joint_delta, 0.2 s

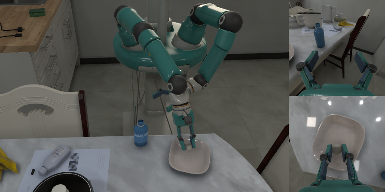R joints -16 81 41 -28 36 -155, 744 31 55, 47 16 -87, 13 -98 -11, 26. L joints 2 67 115 121 66 -12, 522 -54 82, 48 -86 -14, -87 -49 0, 96. Torso joints 538. Camera 1466 -173 849, -79 4 -61, 6 100 0

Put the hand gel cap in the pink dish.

R500502499500499500474 L500499500498499501500
